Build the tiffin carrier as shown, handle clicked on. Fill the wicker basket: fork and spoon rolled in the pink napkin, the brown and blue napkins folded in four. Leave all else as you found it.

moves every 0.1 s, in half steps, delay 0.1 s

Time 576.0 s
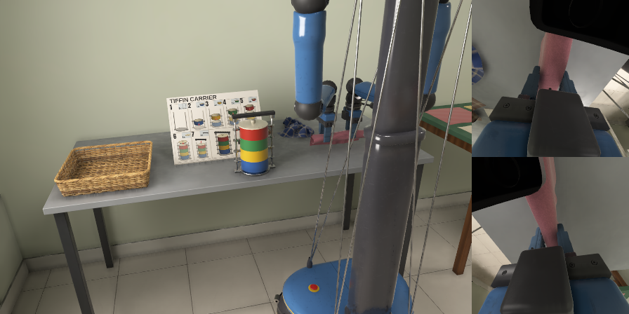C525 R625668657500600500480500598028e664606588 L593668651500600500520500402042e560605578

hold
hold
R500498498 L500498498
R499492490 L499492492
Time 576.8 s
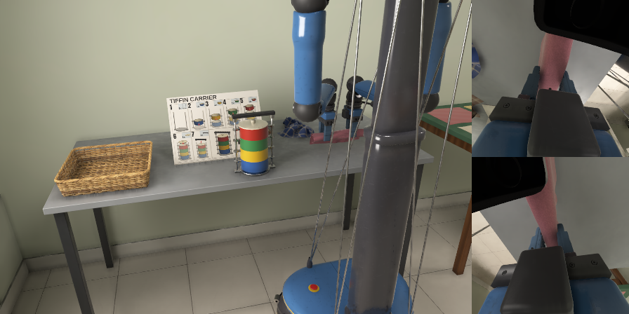C525 R624665654500600500480500598028e666606586 L593665647500600500520500402042e559606574

R490466453 L490466453
R490466455500500500500 L490466453
R490466455 L490466455
R490466455 L490466455
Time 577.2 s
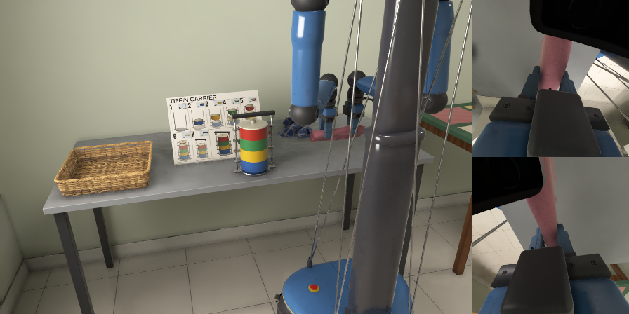C525 R622656642500600500480500598028e671605581 L590656635500600501520501402042e554606565

R492466457 L492466457
R493474465 L493474467
R496484480 L496486480
R499494492 L499494490
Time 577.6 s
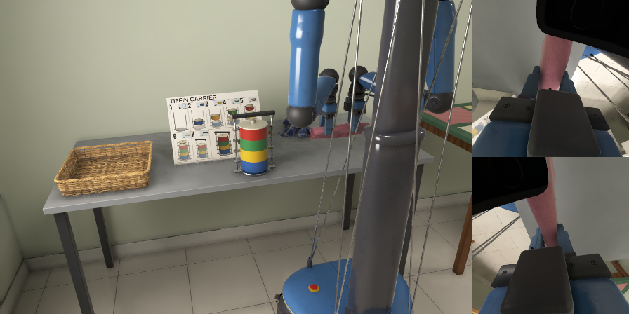C525 R620650634500600500480500598028e676604578 L588650627500600501520501402042e551605558

hold
R500500500 L500500502500500500508
hold
hold
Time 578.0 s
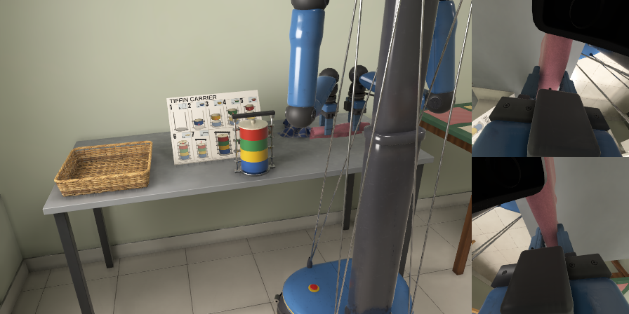C525 R620650633500600500480500598028e676604578 L588650627500600500520500402042e550605558

hold
hold
hold
hold
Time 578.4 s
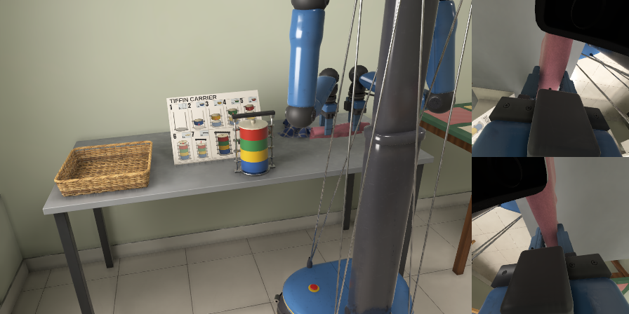C525 R620650633500600500480500598028e676604578 L588650626500600500520500402042e550605558

hold
hold
R498500500
hold
hold
